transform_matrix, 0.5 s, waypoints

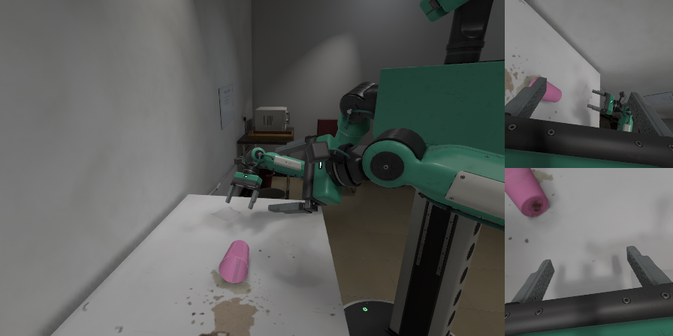R 391 -536 109, 59 25 -76, 37 -93 -1, 99. L 575 -100 380, 21 -91 -37, -50 -42 76, 110. Camera 897 254 553, -56 -77 -30, -81 59 -1
right matrix: 0.712 0.373 0.595 0.391 0.279 -0.928 0.248 -0.536 0.644 -0.010 -0.765 0.109; gripper: 0.099
left matrix: 0.842 -0.499 0.205 0.575 -0.028 -0.420 -0.907 -0.100 0.539 0.758 -0.368 0.380; gripper: 0.110

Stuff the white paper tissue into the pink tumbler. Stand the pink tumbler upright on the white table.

right matrix: 0.748 0.293 0.596 0.350 0.226 -0.956 0.186 -0.643 0.624 -0.004 -0.781 0.097; gripper: 0.108
left matrix: 0.954 -0.094 0.283 0.565 0.163 -0.629 -0.760 -0.160 0.250 0.772 -0.585 0.295
